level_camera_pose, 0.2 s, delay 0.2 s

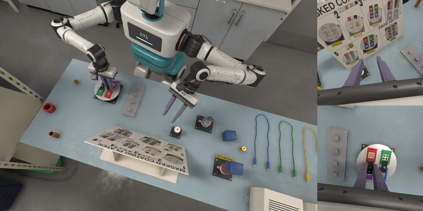R -251 820 478, -1 100 -5, -96 0 29, 18. L 83 718 259, -38 82 -43, -74 1 67, 44. Base. Camera 910, 4 92 40, 100 -4 0
R437705369499600495404500529018 L521680315462582457426501567044 B500500500

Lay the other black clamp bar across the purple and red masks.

R437707370499600495404500529000
